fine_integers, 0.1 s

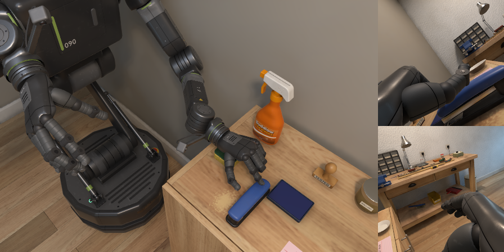R 497 -217 328, 66 42 -62, 64 -75 18, 96, tips 15 -12 123, 21 106 124, 4 106 125, -13 107 122, -28 104 102. L 680 76 41, 75 -1 -66, -66 0 -75, 0, tips 82 -65 88, 15 -61 128, 6 -43 75, -10 -40 66, -22 -38 59. Camera 850 -335 755, -45 45 -77, 71 70 0
49744,-21692,32786,-24952,-10522,-12933,9600,1493,-1202,12307,2112,10563,12425,394,10632,12533,-1255,10667,12163,-2816,10435,10224,67992,7623,4137,-17142,17184,-7893,0,8187,-6501,8843,1538,-6116,12774,583,-4328,7482,-1017,-4015,6604,-2236,-3833,5950

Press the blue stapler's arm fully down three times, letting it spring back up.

49975,-21706,32722,-24959,-10519,-12914,9600,1492,-1200,12307,2112,10562,12425,393,10631,12533,-1256,10666,12164,-2816,10434,10224,68519,7517,5773,-17310,17314,-7699,0,8182,-6507,8842,1716,-5104,12530,573,-4329,7560,-1020,-4017,6581,-2230,-3839,5953
